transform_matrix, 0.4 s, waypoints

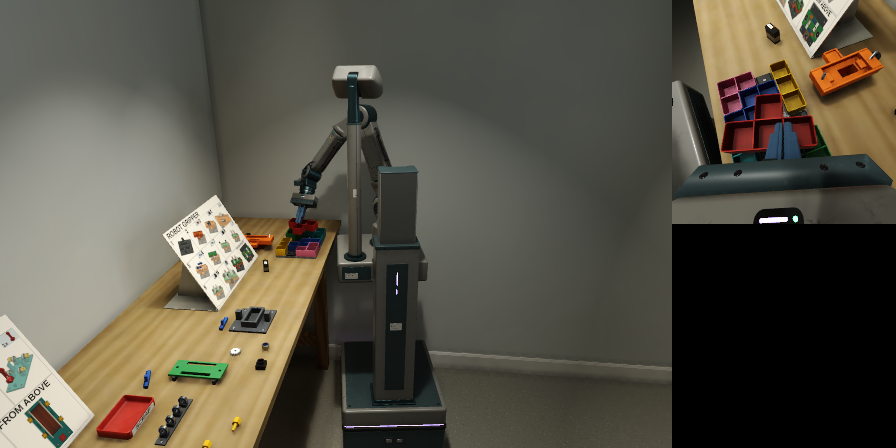R 137 385 98, -56 27 -79, 43 90 0, 1. Base. Camera -1685 216 771, 93 0 -35, -1 -100 -2
matrix: -0.712 0.430 -0.555 0.137 0.338 0.903 0.266 0.385 0.615 0.002 -0.788 0.098; gripper: 0.001
base: 0.000 0.000 0.000

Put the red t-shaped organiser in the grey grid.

matrix: -0.710 0.180 -0.681 0.121 0.129 0.984 0.126 0.403 0.692 0.002 -0.721 0.082; gripper: 0.000
